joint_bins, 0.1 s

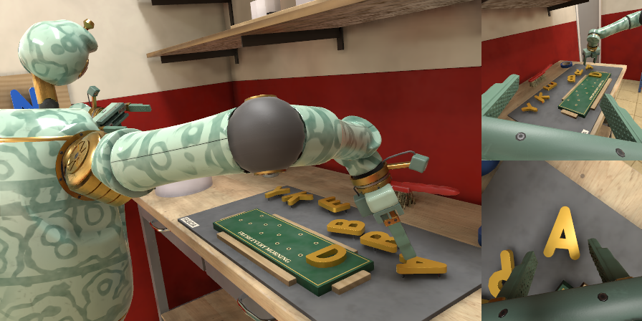R joints -29 104 26 102 -127 82 55, 469 -545 73, 22 -30 -93, -80 -59 0, 70. L joints 21 46 24 143 -90 73 -55, 358 187 309, 39 -92 -7, -86 -34 -37, 110. Torso joints 304. Base. Camera -178 -872 420, 64 74 -23, 73 -67 -12

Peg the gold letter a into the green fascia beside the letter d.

121 129 129 125 131 121 129 162 128 128 128 128 128 128 128 255 128 128 128 128
